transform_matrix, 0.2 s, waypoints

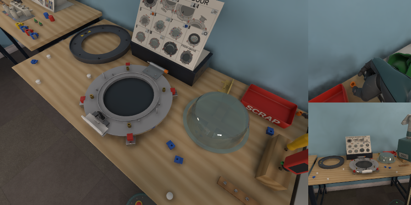R 555 -647 847, 72 17 -67, 25 -97 1, 18, tips 15 23 124, 15 70 126, 7 43 74, -10 40 66, -22 39 60. Base. Camera 123 3 1441, 57 8 -82, 13 -99 0
matrix: 0.649 0.247 0.719 0.555 0.176 -0.969 0.174 -0.647 0.740 0.013 -0.672 0.847; gripper: 0.018; thumb: 0.015 0.023 0.124; index: 0.015 0.070 0.126; middle: 0.007 0.043 0.074; ring: -0.010 0.040 0.066; little: -0.022 0.039 0.060
base: 0.000 0.000 0.000

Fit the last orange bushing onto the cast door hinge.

matrix: 0.649 0.246 0.720 0.566 0.175 -0.969 0.173 -0.639 0.740 0.014 -0.672 0.832; thumb: 0.015 0.025 0.124; index: 0.015 0.068 0.126; little: -0.021 0.039 0.059
